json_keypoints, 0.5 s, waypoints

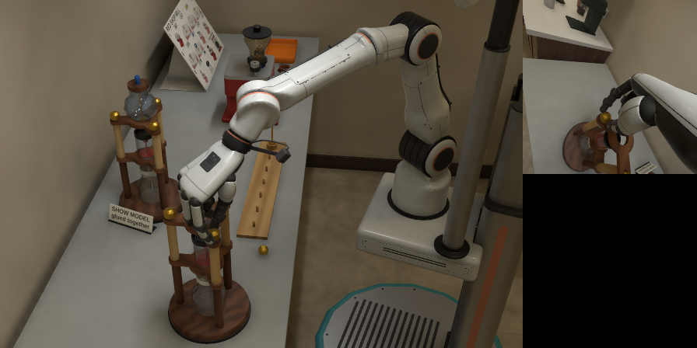R 415 552 330, 1 0 -100, 54 84 0, 0, tips 4 53 176, 39 81 178, 9 63 99, -14 59 88, -31 58 79. Base. Camera -102 1466 1244, 32 -74 -59, -92 -40 -1
{"arm": {"points": [414.4, 551.4, 450.4, 409.7, 543.2, 330.4, 420.6, 560.0, 330.5], "thumb": [4.2, 53.4, 176.0], "index": [39.4, 81.2, 178.0], "middle": [9.5, 62.9, 98.8], "ring": [-14.0, 59.5, 87.9], "little": [-30.6, 58.4, 78.7]}, "base": [0.0, 0.0, 0.000]}

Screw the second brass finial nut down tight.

{"arm": {"points": [414.3, 550.8, 450.5, 409.7, 542.5, 330.4, 420.6, 559.3, 330.5], "thumb": [16.9, 56.5, 174.2], "index": [30.3, 74.0, 174.9], "middle": [9.4, 62.9, 98.9], "ring": [-14.1, 59.5, 88.2], "little": [-30.1, 58.4, 78.7]}, "base": [0.1, 0.1, 0.000]}
